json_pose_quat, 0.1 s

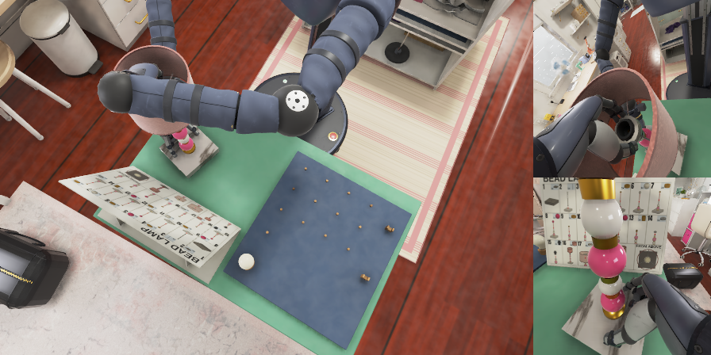R 550 41 42, -13 57 -81, 97 23 0, 59, tips 16 -3 124, 15 97 126, 6 43 75, -10 41 66, -22 39 59. L 550 56 351, 1 0 -100, 50 87 0, 47, tips 21 -16 124, 23 -79 125, 5 -76 125, -10 -43 56, -22 -42 51. Base. Camera 602 554 1081, -18 -24 -95, -80 60 0
{"right": {"position": [0.550, 0.041, 0.042], "rotation": [0.241, -0.591, -0.746, -0.191], "gripper": 0.059, "thumb": [0.016, -0.003, 0.124], "index": [0.015, 0.097, 0.126], "middle": [0.006, 0.043, 0.075], "ring": [-0.010, 0.041, 0.066], "little": [-0.022, 0.039, 0.059]}, "left": {"position": [0.550, 0.056, 0.351], "rotation": [0.002, 0.260, 0.966, 0.001], "gripper": 0.047, "thumb": [0.021, -0.016, 0.124], "index": [0.023, -0.079, 0.125], "middle": [0.005, -0.076, 0.125], "ring": [-0.010, -0.043, 0.056], "little": [-0.022, -0.042, 0.051]}, "base": [0.000, 0.000, 0.000]}

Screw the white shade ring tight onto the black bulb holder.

{"right": {"position": [0.549, 0.039, 0.030], "rotation": [0.236, -0.591, -0.749, -0.187], "gripper": 0.044, "thumb": [0.004, 0.004, 0.124], "index": [0.013, 0.093, 0.126], "little": [-0.021, 0.039, 0.059]}, "left": {"position": [0.551, 0.056, 0.351], "rotation": [-0.002, 0.338, 0.941, 0.000], "gripper": 0.031, "thumb": [0.012, -0.053, 0.112], "index": [0.022, -0.059, 0.121], "middle": [0.006, -0.060, 0.120], "ring": [-0.011, -0.042, 0.056], "little": [-0.021, -0.041, 0.052]}}
